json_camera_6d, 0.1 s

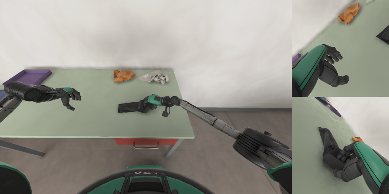R 15 68 697, -34 49 81, -82 -58 1, 30, tips 15 24 124, 21 69 125, 4 69 125, -13 69 121, -28 69 109. L -385 35 533, 0 67 74, 0 74 -67, 52, tips 15 -13 124, 21 -80 125, 4 -81 125, -13 -81 121, -28 -83 110. Base. Head 0 46. Camera 1389, 0 -67 -75
{"right": {"position": [0.015, 0.068, 0.697], "rotation": [-0.469, 0.655, -0.592, -0.817, -0.577, 0.009], "gripper": 0.030, "thumb": [0.015, 0.024, 0.124], "index": [0.021, 0.069, 0.125], "middle": [0.004, 0.069, 0.125], "ring": [-0.013, 0.069, 0.121], "little": [-0.028, 0.069, 0.109]}, "left": {"position": [-0.385, 0.035, 0.533], "rotation": [1.000, 0.001, 0.003, 0.001, 0.741, -0.672], "gripper": 0.052, "thumb": [0.015, -0.013, 0.124], "index": [0.021, -0.080, 0.125], "middle": [0.004, -0.081, 0.125], "ring": [-0.013, -0.081, 0.121], "little": [-0.028, -0.083, 0.110]}, "base": [0.000, 0.000, 0.000], "head": [-0.001, 0.799]}

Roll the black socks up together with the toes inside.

{"right": {"position": [0.013, 0.070, 0.699], "rotation": [-0.469, 0.655, -0.592, -0.804, -0.594, -0.021], "gripper": 0.024, "thumb": [0.015, 0.026, 0.125], "index": [0.021, 0.064, 0.125], "middle": [0.004, 0.064, 0.125], "ring": [-0.013, 0.064, 0.121], "little": [-0.028, 0.064, 0.109]}, "left": {"position": [-0.386, 0.035, 0.533], "rotation": [1.000, 0.001, 0.003, 0.001, 0.740, -0.672], "gripper": 0.052, "thumb": [0.015, -0.012, 0.124], "index": [0.021, -0.080, 0.125], "middle": [0.004, -0.081, 0.125], "ring": [-0.013, -0.081, 0.122], "little": [-0.028, -0.083, 0.110]}, "base": [0.000, 0.000, 0.000], "head": [0.000, 0.799]}
